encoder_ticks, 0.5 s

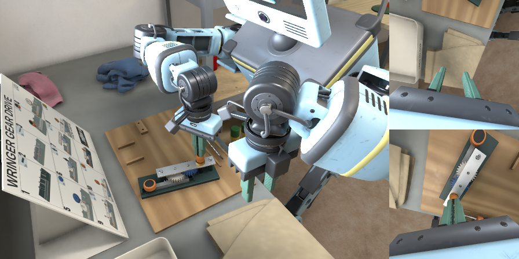R joints 138 11 -88 100 103 -92 -116, 444 18 904, 0 0 -100, 41 -91 0, 4. L joints 149 50 -85 101 111 -110 -40, 483 270 1023, 0 0 -100, -100 9 0, 40. Torso joints 282. Base. Camera 766 516 1466, -41 -66 -64, -83 56 -4
3618,2177,1043,3180,3224,999,730,4,3743,2622,1085,3202,3309,798,1594,40,282,0,0,2048

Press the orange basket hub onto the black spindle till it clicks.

3611,2177,1039,3184,3217,1004,732,0,3742,2622,1085,3202,3309,798,1594,40,282,0,0,2048
